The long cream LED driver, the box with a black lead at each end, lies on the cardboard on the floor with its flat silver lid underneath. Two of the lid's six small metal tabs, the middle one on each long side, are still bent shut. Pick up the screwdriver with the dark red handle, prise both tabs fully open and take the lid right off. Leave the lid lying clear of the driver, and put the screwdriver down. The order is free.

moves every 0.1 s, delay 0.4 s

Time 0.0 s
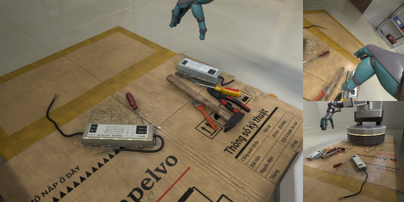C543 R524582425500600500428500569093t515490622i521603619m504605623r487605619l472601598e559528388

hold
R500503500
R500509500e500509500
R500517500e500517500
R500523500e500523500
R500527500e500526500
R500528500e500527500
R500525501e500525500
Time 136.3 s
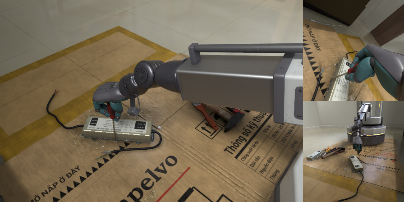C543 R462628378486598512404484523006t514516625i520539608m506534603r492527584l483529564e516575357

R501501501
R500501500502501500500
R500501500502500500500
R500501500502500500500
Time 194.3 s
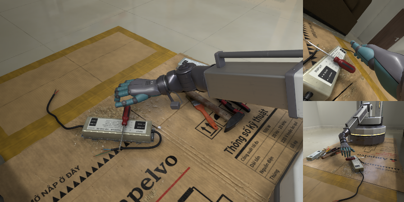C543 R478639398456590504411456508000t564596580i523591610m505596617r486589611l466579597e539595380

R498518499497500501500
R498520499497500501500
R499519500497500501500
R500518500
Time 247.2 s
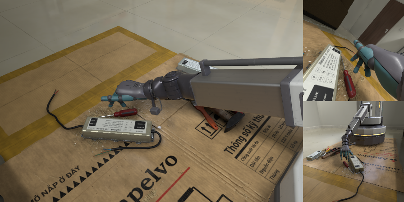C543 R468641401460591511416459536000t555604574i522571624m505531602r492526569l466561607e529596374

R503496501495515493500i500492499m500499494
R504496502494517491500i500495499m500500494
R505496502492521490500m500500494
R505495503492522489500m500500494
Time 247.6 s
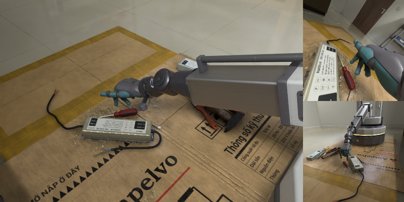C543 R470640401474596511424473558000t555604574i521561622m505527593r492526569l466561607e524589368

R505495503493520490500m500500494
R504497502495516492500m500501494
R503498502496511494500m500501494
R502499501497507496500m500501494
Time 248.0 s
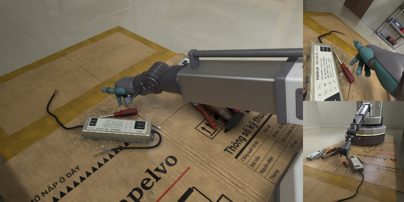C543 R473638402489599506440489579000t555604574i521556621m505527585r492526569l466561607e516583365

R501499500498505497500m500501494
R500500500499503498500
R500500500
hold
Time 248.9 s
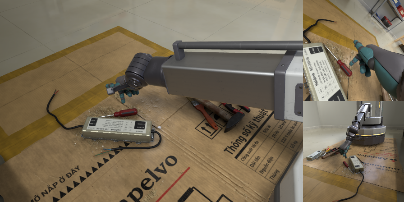C543 R474637402500600500456500590000t555604574i521556621m505528574r492526569l466561607e509578365

Rt493420545i502536499m501556546r500503506l511477485
Rt448407534i502533495m501562533r500504508l514475471
Rt448434518m501552512l514483471
Rt458466502m501529501r499502504l508495478
Rt483485497l501498490
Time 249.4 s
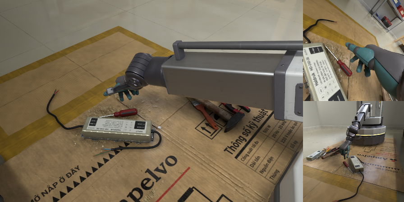C543 R474637402500600500456500590000t573559605i522582624m505551611r492528571l468549603e509579365

hold
R500502505500503500500l502500498
R501504512500507500500t499498499
R501507519500511500500
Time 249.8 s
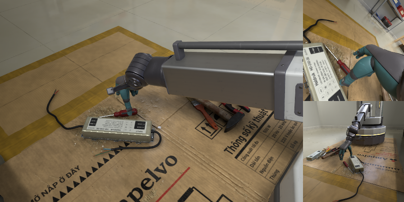C543 R474637402500600500456500590093t518495624i524603619m506604623r491531577l480532573e509579365

R501510525500515500500
R501512526500515500500
R502513521500512500500
R501513513500508500500
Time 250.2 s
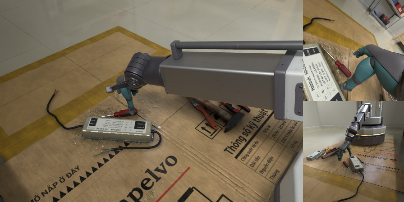C543 R475638407500600500465500594093t515490622i524603619m507605623r491531578l481532571e507580368

R500513506
R500512502
R501511500
R500507500
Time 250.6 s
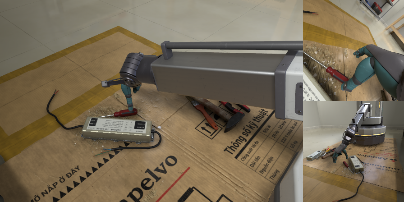C543 R475644415500600499482500598093t515490622i524603619m507605623r491531578l481532571e503585375

R500503500
hold
hold
hold
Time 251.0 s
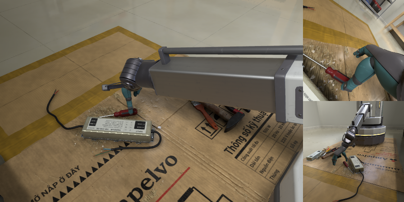C543 R475648416500600500482500598093t515490622i524603619m507605623r491531578l481532571e503589375

R497500502
R494500504
R494501504
R496502503
R498502501
hold
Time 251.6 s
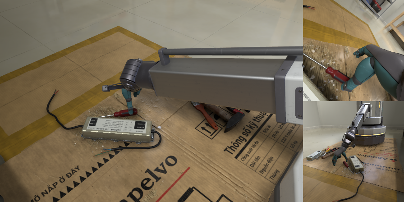C543 R475648416500600500482500598093t515490622i524603619m507605623r491531578l481532571e501589376

hold
hold
R500500504
R499500507
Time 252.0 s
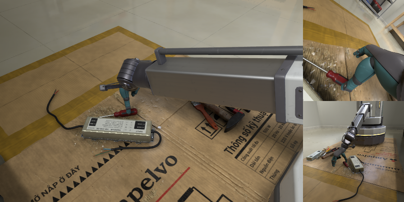C543 R473649417500600500482500598093t515490622i524603619m507605623r491531578l481532571e500590377

R498500509
R498500509
R498500509
R498500509t500501500
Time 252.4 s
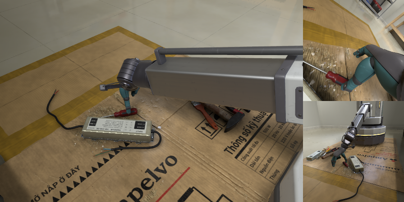C543 R473649419500600500482500598093t515490622i524603619m507605623r491531578l481532571e500590378

R498500509
R499500509
R499501509
R499502508
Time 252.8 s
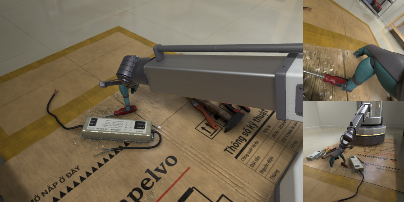C543 R472649422500600500482500598093t515489622i524603619m507605623r491531578l481532571e499590381

R499501505
hold
hold
hold
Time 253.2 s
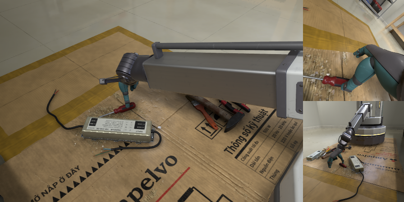C543 R472649426500600500482500598093t515490622i524603619m507605623r491531578l481532571e498590385

R500501500
Rt500501501
hold
R501502501t500502501
Rt500502500
hold
R500501500t500503500
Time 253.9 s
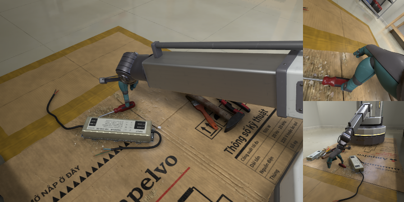C543 R471649426500600499482500598093t515489622i524603619m507605623r491531578l481532571e498590385

hold
R500498500
R500494500
R500492500
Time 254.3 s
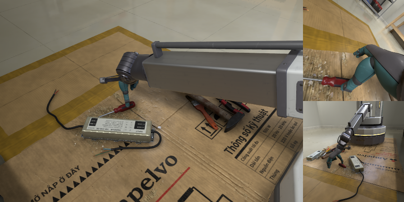C543 R472649427500600499482501598093t515489622i524603619m507605623r491531578l481532571e498590386

R500492500t500499500
R500495500
hold
hold
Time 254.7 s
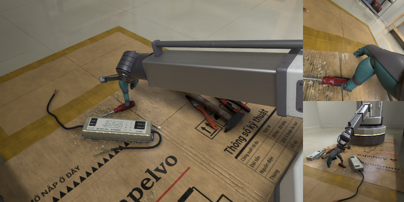C543 R472647427500600500482500598093t515492622i524603619m507605623r491531578l481532571e499588385

hold
hold
hold
R500499500
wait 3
R500494497500498500500t500504500i500497501m500497500
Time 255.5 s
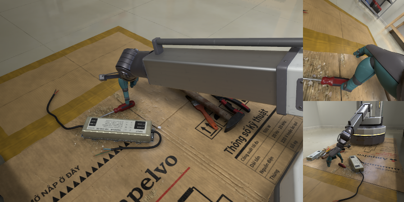C543 R472646427500600500482500598093t515490622i524603619m507605623r491531578l481532571e499587385

R500490493500494500500t500507500i500494502m500493500
R501492487500489500500t500510500i500491503m500490500
R502499482500484500500t500511500i500490503m500489500
R502502479500481500500t500511500i500489502m500489500
R501503480500482500500t500511500i500489501m500489500
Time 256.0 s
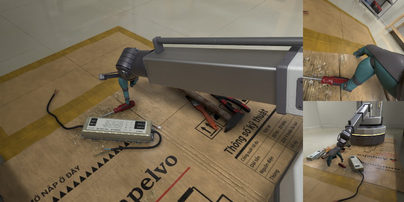C543 R472644425500600500479500598093t515494622i524601620m507602623r491531578l481532571e500585384

R501502484500486500500t500510500i500489501m500489500
R501502489500490501500t500508500i500489500m500489500
R501501495t499506500i500490500m500489500
Rt499505500m500494500
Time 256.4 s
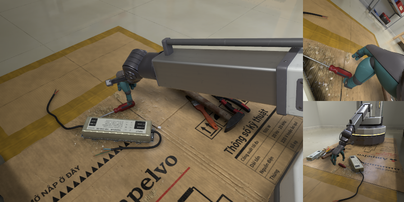C543 R472644417500600500456500590066t515507622i524587623m506588623r491531578l481532571e506585379

R500500500t500506500i500499500m500496500
Rt500499500i500498500
Rt501508498i499493499m500492498r500500498l501500498
Rt500497500i500499500m500500499r500501500l501500500
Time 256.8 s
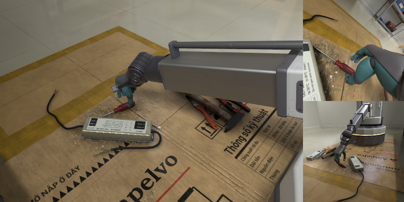C543 R472644414500600500448499585045t515516622i524575623m506575623r491531578l481532571e508586378

Rt500501500m500501500
Rt500500501
hold
Rt500502500
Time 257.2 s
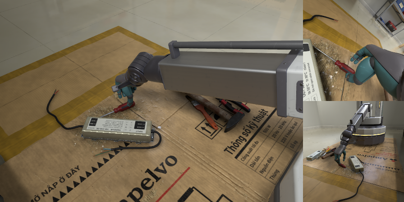C543 R472644414500600500448500585035t515521621i523570623m506570622r491531577l481532570e508586378

Rr500499499l501501500
hold
hold
R500492500
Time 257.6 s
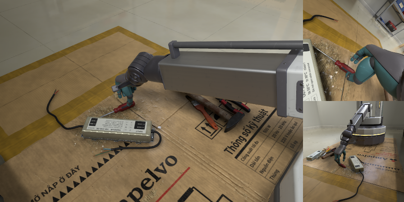C543 R472644414500600500448500585038t515521622i524574623m506574623r491531578l482532571e508586378

R500484500
R500481500
R500484500
R500490500
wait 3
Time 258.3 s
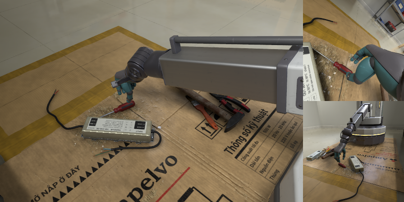C543 R472638414500600500448499585038t515521622i524574623m506574623r491531578l482532571e509580378

Rt504502500i500504500m500501500
Rt528516499i501522498m500512502r500503504l500501502
Rt548536487i502541490m500540498r497523530l497506514
Rt548555471i502553477m499556489r493570538l487535531
Rt522563458i502543474m498561473r492595517l479572520
Rt493554460r495583490l482578497
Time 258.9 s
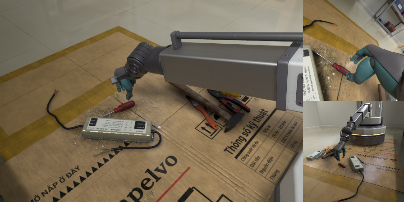C543 R472637414500600500448500585039t518522622i524576623m507575623r491531578l482532571e509579377

Rt484532476l488554481
Rt489512491i500505494m499506493l498519487
Rt494503500r500508492l500507493
R502503497501500500500r499506494l500503496
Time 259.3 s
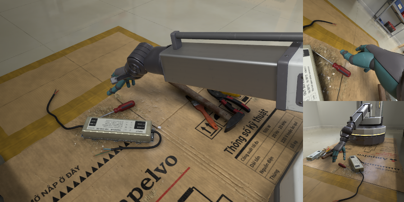C543 R472637414500600500448500585038t572582589i527632601m505638609r484609615l466582603e509579377

R505508491503500502500i500501499
R508514485505500503500
R509518482507501504500t501500500
R510520480507501505500r500500499l500500501
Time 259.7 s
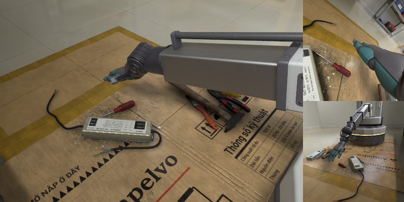C543 R472637414500600500448499585026t557603574i527639593m504650597r483638596l460618584e509579377

R511520479507501505500l500501500
R512521479508501505500
R512522479508502505500t499501500
R509521482506501504500
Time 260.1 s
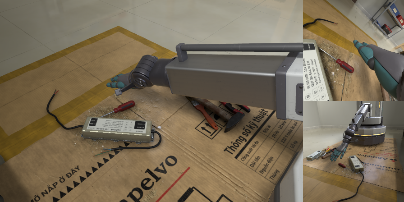C543 R475643408495600509449490585027t557603575i527640592m504650597r482642593l460620581e515588367

R505519488504500502500r500500501
R502516495502500501500t497501500
R501514499t497501500
R500510500t501500500
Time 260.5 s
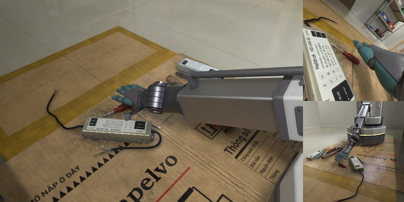C543 R480651400488597520452477584027t557603575i527640592m504650597r482641592l460621581e521598355

Rt501500500r500500499
Rr500501499
Rr501500500
hold
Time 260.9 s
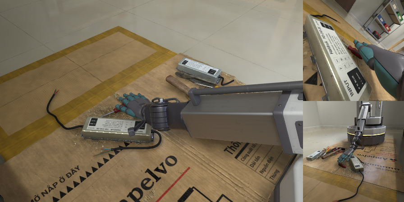C543 R481658398487597523452474584026t554604574i527640592m504650597r482642593l460621581e522604353

R500502500t501499500r500499501
R500506500
R500509500t501500500
R500510500
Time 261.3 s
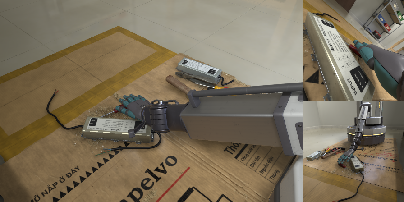C543 R481658398487597522452474584026t555604575i527640592m504650597r483642593l460621581e522604353

R500507500t499501500
hold
R500501500t499500500
Rt501499500
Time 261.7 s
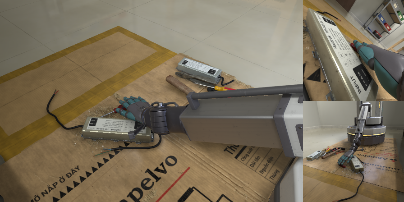C543 R481662398487597523452474584027t556604574i527640592m504650597r482641593l460621581e521607353

Rt501500500
R500501500
R499501502t500501500
R498502504
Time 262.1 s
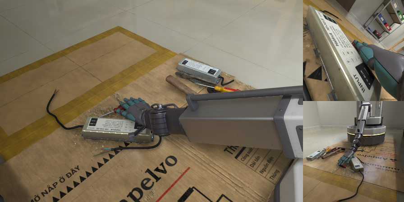C543 R481662398487597522452474584026t554604574i527640592m504650597r482641593l460621581e521608354

R497502506
R496501507t501499500
R496501507t501499500
R496500507t500499500
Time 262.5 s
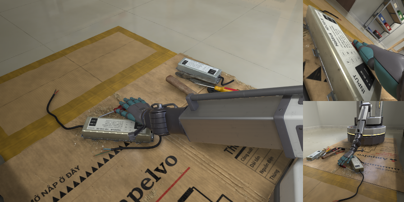C543 R480662399487597522452474584026t556604574i527640592m504650597r482641593l460621581e521608354

R497500506t499500500
R498500503t500501500
Rt500501500
hold
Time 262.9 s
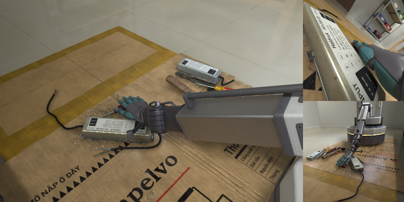C543 R479663402487597522452474584027t556603574i527640592m504650597r482641593l460621581e519609357

hold
R501500498t501500500
R502501496
R502502497t499500500
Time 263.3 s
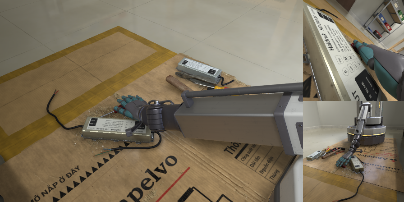C543 R478663403487597522452474584026t556604574i527640592m504650597r482641593l460621581e519609358

R501503499t497501500
R500503500
Rt496501500
Rt501499500
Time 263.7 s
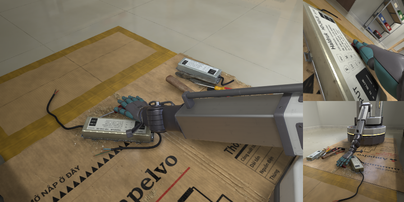C543 R479663401487597522452474584027t557604574i527640592m504650597r482641593l460621581e519609357

hold
Rt504499500
R500502499
R500503499
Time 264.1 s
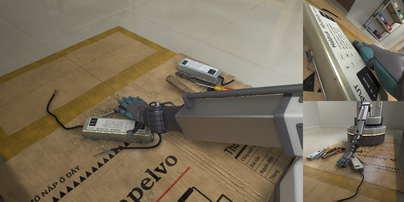C543 R479664402487597522452474584025t552605574i527640592m504650597r482641593l460621581e520609357

hold
R500503500t501499501
hold
hold
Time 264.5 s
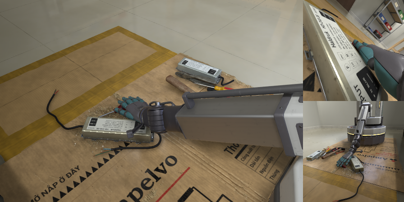C543 R479664401487597522452474584026t556604574i527640592m504650597r482641593l460621581e519609357

R498504503
R497504506
R496504507
R496503507
R495502507t499500500
R496502507
